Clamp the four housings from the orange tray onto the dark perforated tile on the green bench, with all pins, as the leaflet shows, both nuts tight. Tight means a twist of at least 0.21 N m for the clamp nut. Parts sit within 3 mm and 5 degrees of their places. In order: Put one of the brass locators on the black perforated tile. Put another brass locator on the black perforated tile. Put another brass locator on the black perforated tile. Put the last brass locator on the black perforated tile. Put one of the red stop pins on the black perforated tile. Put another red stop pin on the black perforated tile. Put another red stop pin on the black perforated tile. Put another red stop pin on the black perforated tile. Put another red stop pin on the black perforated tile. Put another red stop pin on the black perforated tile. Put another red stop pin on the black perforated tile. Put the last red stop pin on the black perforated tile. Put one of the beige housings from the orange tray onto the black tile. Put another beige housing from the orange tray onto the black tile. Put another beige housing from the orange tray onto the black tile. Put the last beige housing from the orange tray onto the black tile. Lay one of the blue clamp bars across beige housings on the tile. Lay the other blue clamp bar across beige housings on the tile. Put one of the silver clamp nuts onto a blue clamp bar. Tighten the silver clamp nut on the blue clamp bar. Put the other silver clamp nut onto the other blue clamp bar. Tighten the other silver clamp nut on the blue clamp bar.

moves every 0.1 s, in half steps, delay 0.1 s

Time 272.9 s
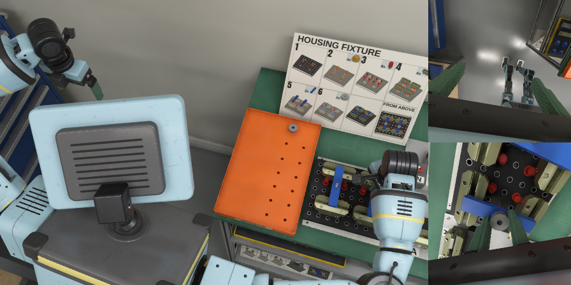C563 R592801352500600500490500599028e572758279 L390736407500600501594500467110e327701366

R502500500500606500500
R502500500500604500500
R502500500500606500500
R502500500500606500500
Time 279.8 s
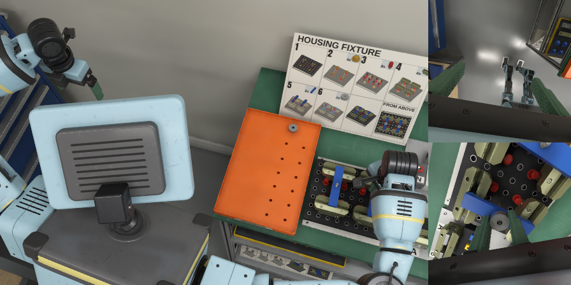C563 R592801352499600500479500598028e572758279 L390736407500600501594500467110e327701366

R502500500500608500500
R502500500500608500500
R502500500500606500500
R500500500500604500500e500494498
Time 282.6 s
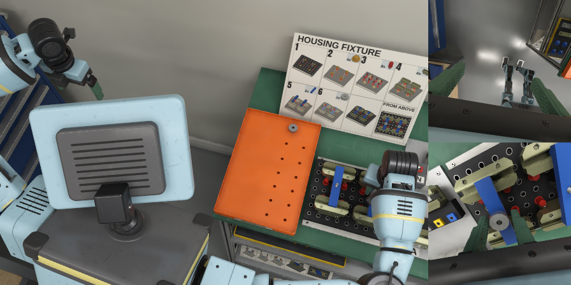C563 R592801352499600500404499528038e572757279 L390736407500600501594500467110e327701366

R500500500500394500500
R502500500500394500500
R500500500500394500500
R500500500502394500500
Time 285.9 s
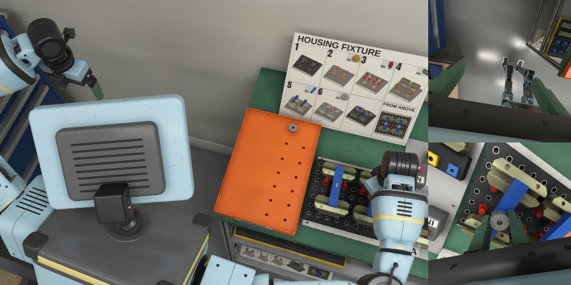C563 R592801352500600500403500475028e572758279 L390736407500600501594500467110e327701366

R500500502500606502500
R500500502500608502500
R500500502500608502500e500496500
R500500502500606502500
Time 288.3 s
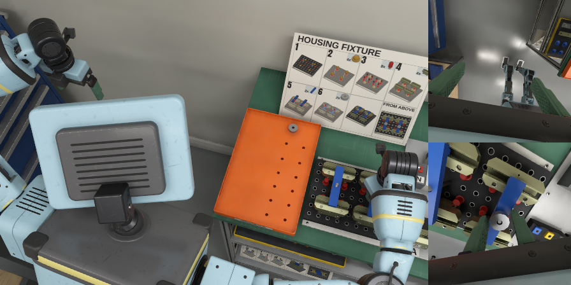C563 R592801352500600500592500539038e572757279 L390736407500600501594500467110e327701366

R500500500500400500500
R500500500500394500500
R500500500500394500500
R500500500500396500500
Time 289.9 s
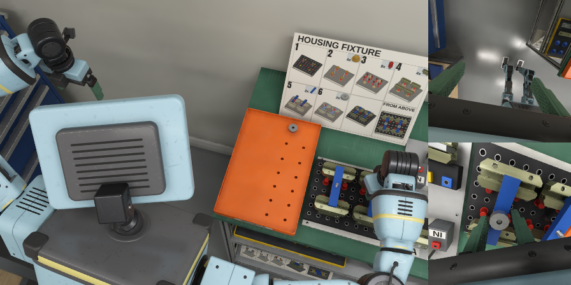C563 R592801352499600500409499459038e572758279 L390736407500600501594500467110e327701366

R500500500500394500500
R500500500500396500500
R500500500500396500500e500494498
R500500500500394500500
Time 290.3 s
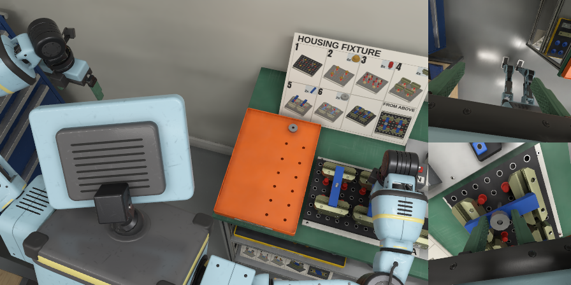C563 R592801352499600500467500406038e572758279 L390736407500600501594500467110e327701366

R500500500502394500500
R500500500502394500500
R500500500500396500500
R500500500500398500500
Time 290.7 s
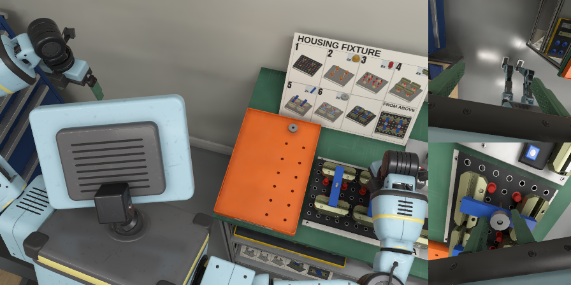C563 R592801352499600500545501411038e572758279 L390736407500600501594500467110e327701366

R500500500500430500500
hold
R500500500
R500500500502500500462
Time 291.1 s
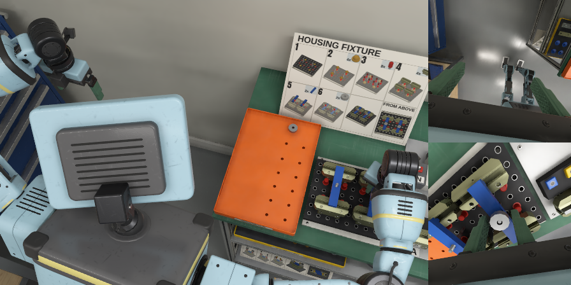C563 R592801352499600500577501436038e572758280 L390736407500600501594500467110e327701366

hold
R500500500500500500500
hold
R500500500500504500500
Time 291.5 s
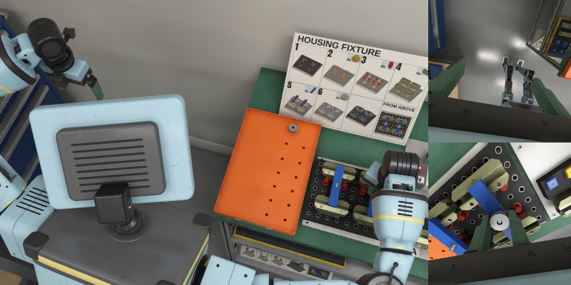C563 R592801352499600500577501436028e572758279 L390736407500600501594500467110e327701366

R500500500500536500500
R500500500498580500500e500494500
R500500500498604500500
R500500500498606500500
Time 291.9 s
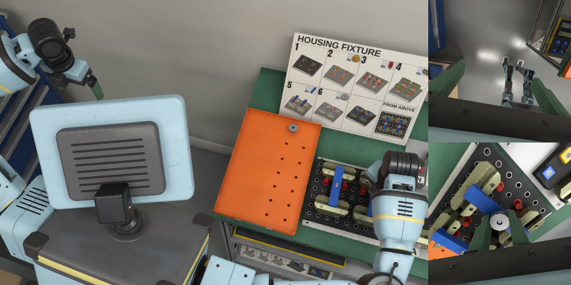C563 R592801352499600501546501411028e572757279 L390736407500600501594500467110e327701366

R500500500498606500500
R500500500498608500500
R500500500498608502500
R500500500498606502500e500494500
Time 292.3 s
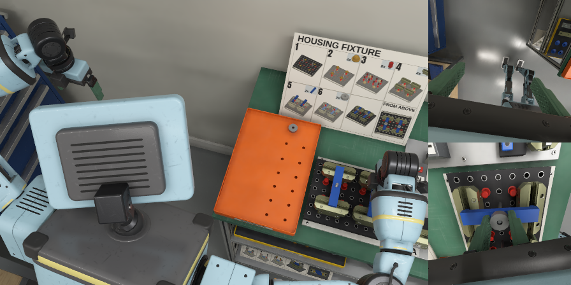C563 R592801352500600501466501406028e572758279 L390736407500600501594500467110e327701366

R500500500498608502500
R500500500498608502500
R500500502498608502500
R500500502500606502500
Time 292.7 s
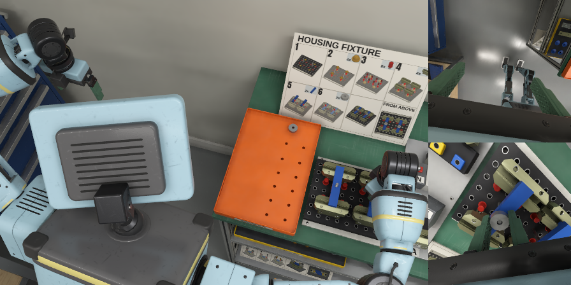C563 R592802352500600501408500461028e572758279 L390736407500600501594500467110e327701366

R500500502500606502500
R500500500500608502500e500494498
R500500502500608502500
R500500502500608502500
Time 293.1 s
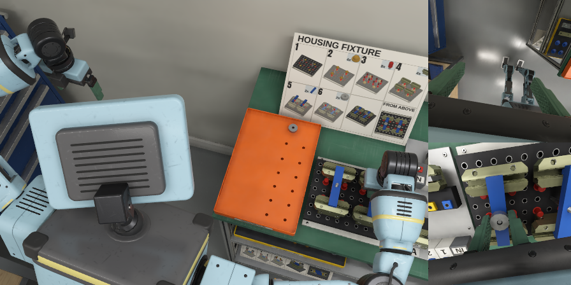C563 R592802352500600500408500540028e572757279 L390736407500600501594500467110e327701366

R500500502500606502500
R500500500500604502500
R500500500500570500500
R500500500500528500500
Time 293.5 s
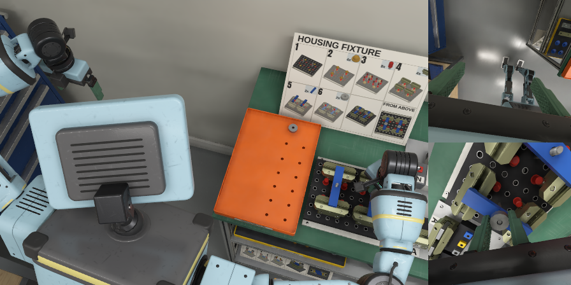C563 R592802352500600500462500593028e572758279 L390736407500600501594500467110e327701366

hold
hold
R502500500500518500500
R502500500500536500500
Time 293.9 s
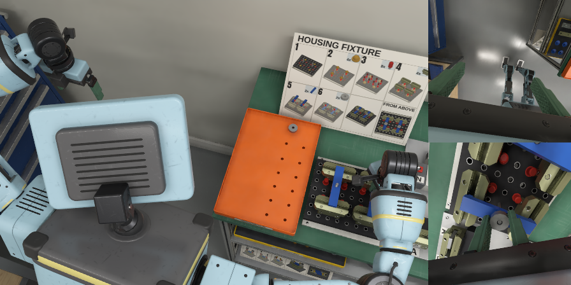C563 R592802352500600500470500595028e572758279 L390736407500600501594500467110e327701366

R500500500500542500500
R500500500500544500500
R500500500500544500500
R502500500500544500500e500492498
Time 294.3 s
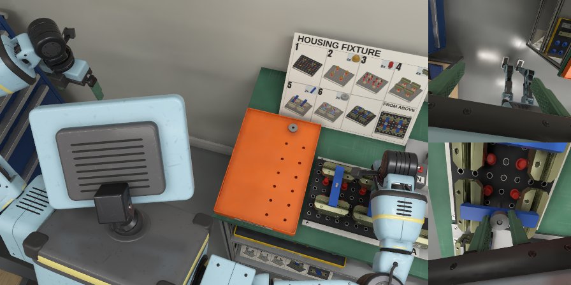C563 R592802352500600500502500600028e572758279 L390736407500600501594500467110e327701366

R502500500500542500500
R502500500500542500500
R500500500500544500500
R500500500500546500500
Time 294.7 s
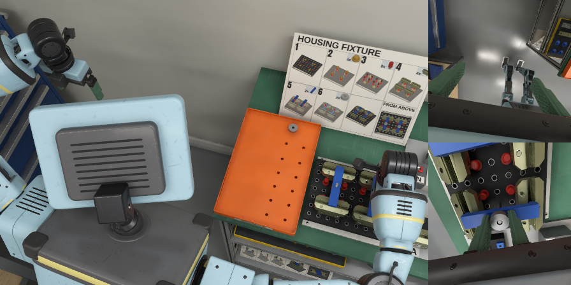C563 R592802352500600500534500594028e572757279 L390736407500600501594500467110e327701366

R500500500500544500500
R500500500500542500500
R500500500500526500500
R500500500500510500500
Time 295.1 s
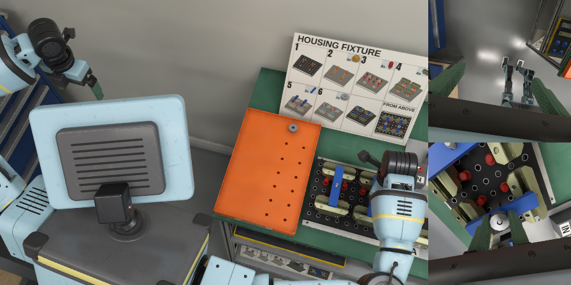C563 R592802352500600500560500580028e572758279 L390736407500600501594500467110e327701366

hold
hold
R500500500500502500514
R500500500500502500512
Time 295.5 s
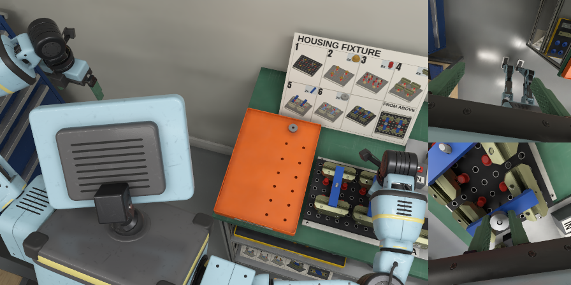C563 R592802352500600500561500579029e572758279 L390736407500600501594500467110e327701366

hold
hold
R500490500
R500472500
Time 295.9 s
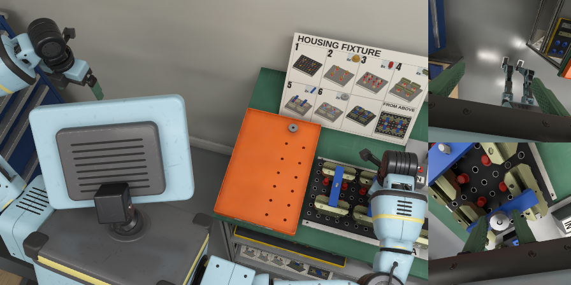C563 R592801352500600500562500579040e572758279 L390736407500600501594500467110e327701366

R497458504500498500500
R493454509500490500500
R483464522500474500500
R471488536500456500500
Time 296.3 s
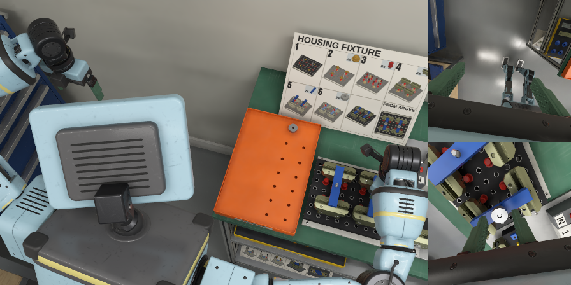C563 R591793354500600500557500582040e572756283 L390736407500600501594500467110e327701366

R457506553500438500500e498496544
R447514563500424500500e495496552
R445514567500418500500
R444516569500418500500
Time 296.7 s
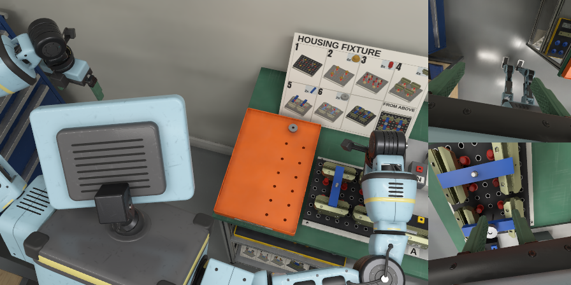C563 R581794366500600500511500599040e571756293 L390736407500600501594500467110e327701366

R442518569500418500500
R445514567502418500500
R445514567502418500500e481500564
R442516569500418500500e475500565
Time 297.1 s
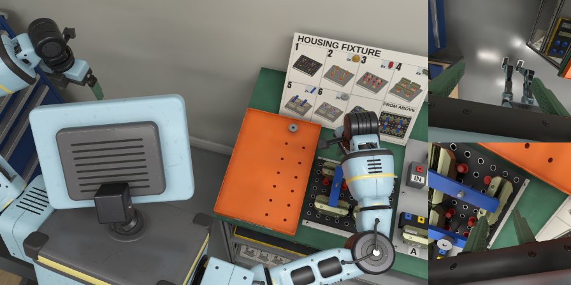C563 R569797381500600500450500587040e567757307 L390736407500600501594500467110e327701366

R442514569500416500503e471502569
R445514567500418500500e469498562
R445518567500418498500
R442514569502416498500
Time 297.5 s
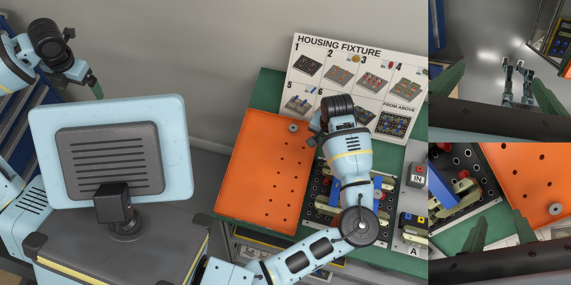C563 R557801396500600499408500540043e560757323 L390737407500600501594500467110e327701366

R445514567502418500500
R445516567500418500500
R449524562500426500500
R457540551500438500500
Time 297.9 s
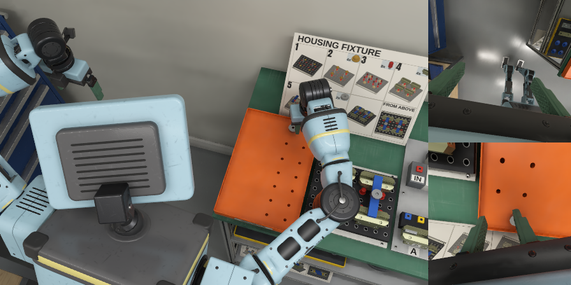C563 R544804411500600500402500478043e549759337 L390736407500600501594500467110e327701366

R473544533500460498500
R488538516502480498500
R497526504502494500500
hold
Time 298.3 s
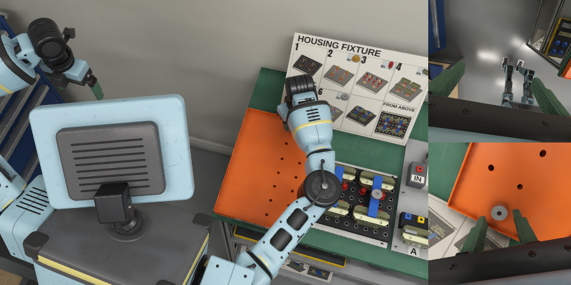C563 R539813418500600500411500454043e545762341 L390736407500600501594500467110e327701366

hold
hold
hold
R502512500500500500497e500498500
R502524500
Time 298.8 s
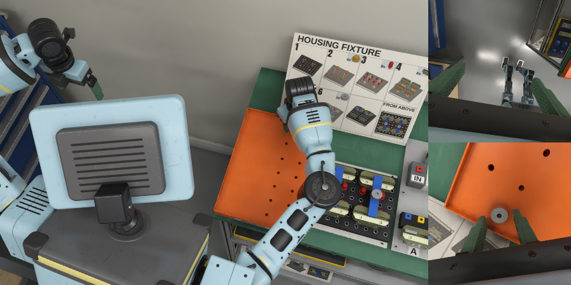C563 R539813418500600500411500454043e545762341 L390736407500600501594500467110e327701366

R500522500
R498516500
hold
hold
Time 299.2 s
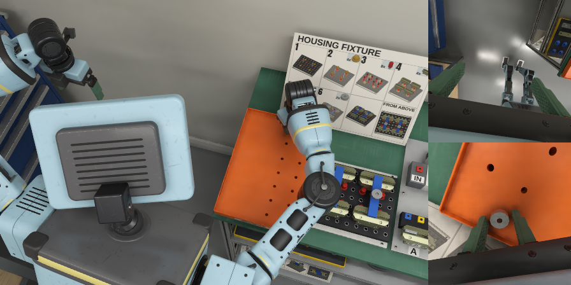C563 R539818418500600500411500454040e545764341 L390736407500600501594500467110e327701366

R500500500500500500460
hold
hold
hold
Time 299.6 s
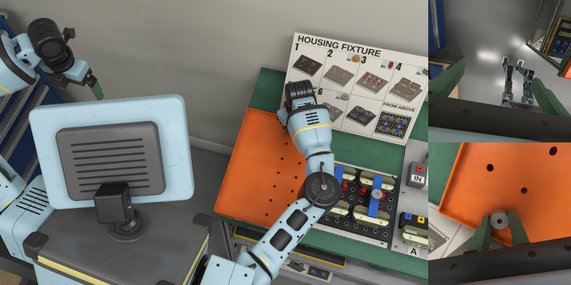C563 R539818418500600500411500454028e545764341 L390736407500600501594500467110e327701366

hold
hold
R500482500
R502464498500498500500
R505450493500492500500
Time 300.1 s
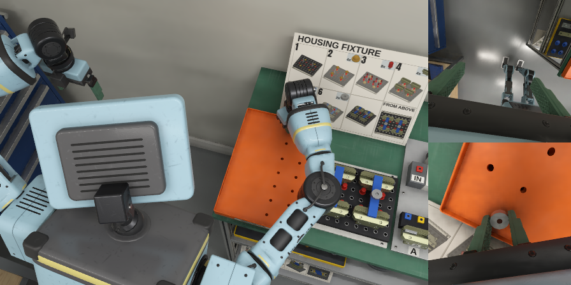C563 R540814417500600500411500453028e546762341 L390736407500600501594500467110e327701366

R506448485500482500500
R514454468500460500500
R525470447498440500500
R531478438500428500500e550488442
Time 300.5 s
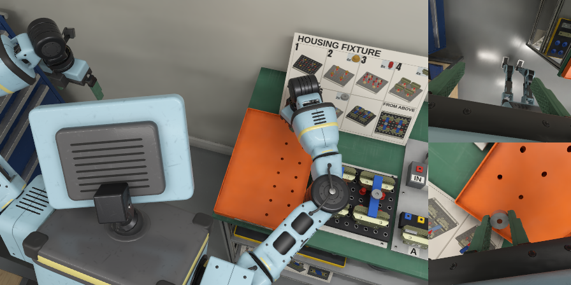C563 R543805410500600500429500430028e552759334 L390736407500600501594500467110e327701366

R531478434500422500500e549484436
R531478432498420500500
R531476434498420500500
R531478434498420502500
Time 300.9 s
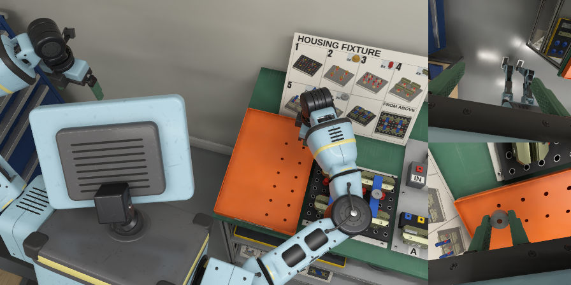C563 R550800396501600500481500402028e562756320 L390736407500600501594500467110e327701366

R531478432498420502500
R531478434500422500500
R531478434500422500500
R531478434500420500500e520490438
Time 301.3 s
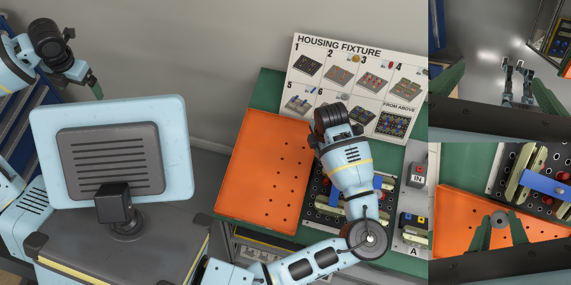C563 R556795380500600500540500409028e568756306 L390736407500600501594500467110e327701366

R531478434500420500500e517490434
R531480436498424500500e514494439 Le500500500
R530486440498426500500e512496443
R525504449498438500500
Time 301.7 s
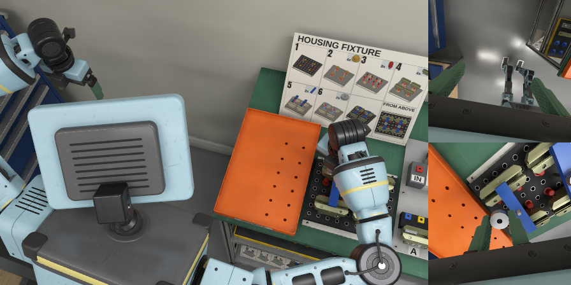C563 R563791366500600500584500446028e571755292 L390737407500600501594500467110e327702366

R517516462500454500500
R509528479500474500500
R505528493
R500518500
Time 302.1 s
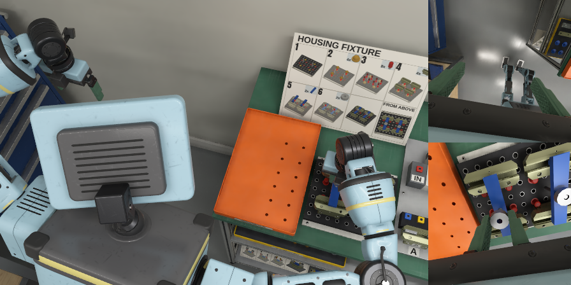C563 R566796361500600500594500467028e572756286 L390736407500600501594500467110e327702366

hold
R500500500
hold
hold
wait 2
